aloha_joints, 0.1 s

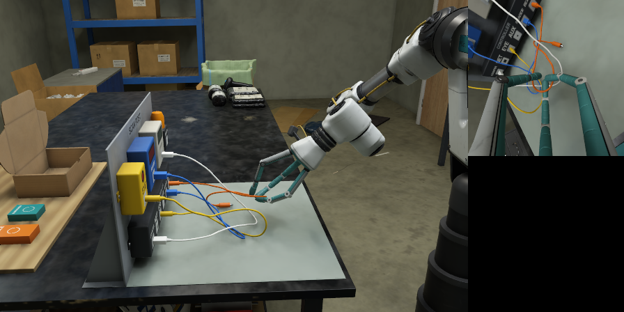R joints 38 44 -85 140 -6 -95 -104, 481 -92 76, 71 2 -70, -69 -15 -71, 5, tips 0 -18 199, 5 1 197, -5 1 197. Torso joints 349. Camera 453 831 541, 9 -93 -36, -100 -9 -2
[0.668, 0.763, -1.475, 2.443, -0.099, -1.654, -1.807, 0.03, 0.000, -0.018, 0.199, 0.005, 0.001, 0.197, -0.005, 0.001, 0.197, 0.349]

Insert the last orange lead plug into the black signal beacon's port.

[0.658, 0.760, -1.484, 2.442, -0.113, -1.656, -1.802, 0.00, 0.000, -0.018, 0.199, 0.000, 0.000, 0.196, 0.000, 0.000, 0.196, 0.349]
